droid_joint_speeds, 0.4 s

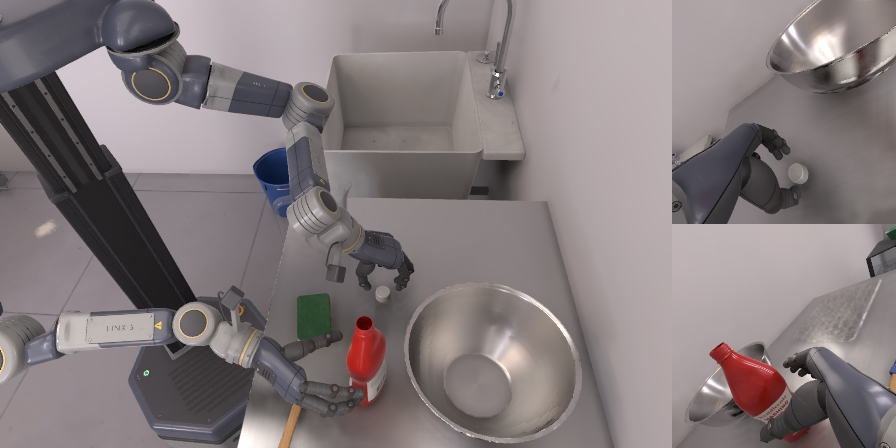R joints -1 49 -69 61 -19 -27 146, 641 174 116, 34 88 -34, 93 -36 0, 88, tips 15 -2 126, 21 101 126, 4 101 125, -12 102 122, -28 101 104. L joints 57 62 -89 88 25 -87 87, 536 355 43, 0 0 -100, -58 -82 0, 45, tips 15 -16 124, 24 -77 126, 7 -77 125, -10 -41 66, -22 -39 59. Torso joints 667. Camera 906 17 793, -55 37 -75, 62 78 -8

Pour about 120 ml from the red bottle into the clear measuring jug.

[-0.47, 0.13, 0.32, -0.52, -0.15, 0.12, 0.12, 0.05, 0.000, -0.024, -0.007, 0.000, 0.005, -0.005, 0.000, 0.000, 0.000, 0.000, 0.000, 0.000, 0.000, 0.000, 0.000, 0.00, -0.06, -0.10, -0.10, -0.06, 0.13, 0.06, 0.54, 0.001, 0.002, -0.001, 0.000, 0.001, -0.001, -0.001, -0.002, -0.001, 0.000, 0.000, 0.001, 0.002, 0.000, 0.000, -0.002]
